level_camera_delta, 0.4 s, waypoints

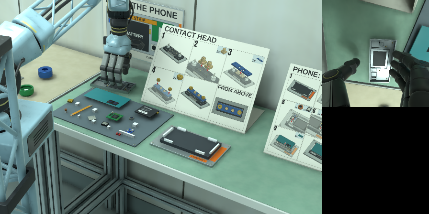R -134 937 1897, 0 100 -2, -38 -2 -93, 87, tips 0 -56 176, 30 54 178, 0 54 178, -30 54 178. Camera 975, 2 49 87, 100 -3 0

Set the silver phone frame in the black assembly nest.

R484497486500500500501t500499500i500500500m500500500r500500500
